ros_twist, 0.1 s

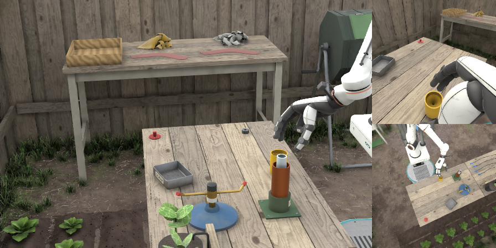R 517 253 147, 48 20 -86, 38 -93 -1, 86, tips 21 13 177, 33 120 178, 9 122 178, -14 57 93, -31 55 85. Base. Camera 911 1883 890, -3 -92 -38, -100 4 -3

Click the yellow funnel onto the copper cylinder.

twist: {linear: {x: -0.027, y: -0.132, z: -0.064}, angular: {x: 0.00, y: 0.00, z: -0.12}}
gripper: {position: 0.088}
thumb: {thumb_x: 0.000, thumb_y: 0.000, thumb_z: 0.000}
index: {index_x: 0.000, index_y: 0.000, index_z: 0.000}
middle: {middle_x: 0.000, middle_y: 0.000, middle_z: 0.000}
ring: {ring_x: 0.000, ring_y: 0.000, ring_z: 0.000}
little: {little_x: 0.000, little_y: 0.000, little_z: 0.000}
cmd_vel: {linear: {x: 0.000, y: 0.000}, angular: {z: 0.00}}
